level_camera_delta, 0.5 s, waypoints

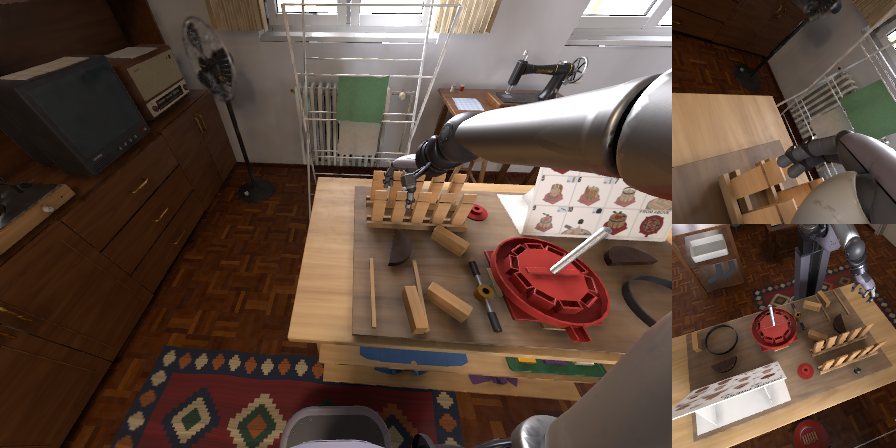R 140 349 408, 0 100 -1, -38 1 92, 69, tips 13 -1 104, 20 80 105, 5 81 105, -8 34 56. Base. Head -1 48. Camera 584, 0 74 67, 100 0 0

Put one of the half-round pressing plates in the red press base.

R535640505501416501499t500501500i500500500m500498500r500500501 B500501500
